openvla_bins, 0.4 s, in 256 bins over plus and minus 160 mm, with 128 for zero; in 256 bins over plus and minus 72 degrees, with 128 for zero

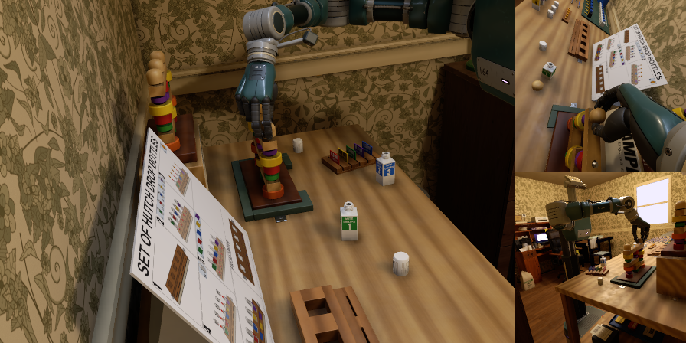R 21 -88 1029, 9 88 46, -25 47 -85, 24, tips 13 27 124, 24 66 125, 5 65 124, -10 41 57, -22 41 52. Base. Camera 572, -10 -89 -45

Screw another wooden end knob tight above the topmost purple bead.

128 128 128 134 193 161 25 128 128 128 128 128 128 128 128 128 128 129 127 128 129 127 128 128 128
